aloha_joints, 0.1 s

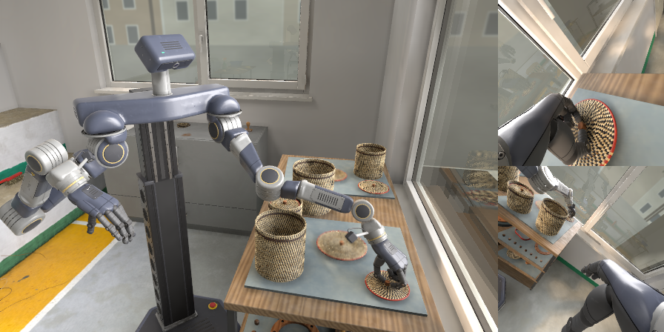R joints 82 64 -50 119 95 -99 -15, 360 -279 262, 2 3 -100, 71 70 3, 96, tips 15 -12 123, 21 106 124, 4 106 125, -13 107 122, -28 104 102. L joints 7 67 71 30 -37 -44 -38, 712 416 16, 6 0 -100, -98 -17 -6, 6, tips 18 -31 106, 18 -61 108, 7 -43 74, -10 -40 66, -21 -39 60. Torso joints 631. Base. Camera 1175 -366 752, -78 49 -39, 53 85 -1
[0.120, 1.161, 1.232, 0.529, -0.649, -0.775, -0.668, 0.07, 0.018, -0.031, 0.106, 0.018, -0.061, 0.108, 0.007, -0.043, 0.074, -0.010, -0.040, 0.066, -0.021, -0.039, 0.060, 1.433, 1.116, -0.868, 2.073, 1.656, -1.726, -0.260, 1.00, 0.015, -0.012, 0.123, 0.021, 0.106, 0.124, 0.004, 0.106, 0.125, -0.013, 0.107, 0.122, -0.028, 0.104, 0.102, 0.631, 0.000, 0.000, 0.000]

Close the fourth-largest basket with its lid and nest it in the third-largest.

[0.126, 1.159, 1.231, 0.518, -0.649, -0.766, -0.666, 0.03, 0.018, -0.033, 0.106, 0.018, -0.056, 0.108, 0.007, -0.043, 0.075, -0.010, -0.040, 0.066, -0.021, -0.039, 0.060, 1.431, 1.117, -0.869, 2.072, 1.655, -1.726, -0.259, 1.00, 0.015, -0.012, 0.123, 0.021, 0.106, 0.124, 0.004, 0.106, 0.125, -0.013, 0.107, 0.122, -0.028, 0.104, 0.102, 0.631, 0.000, 0.000, 0.000]
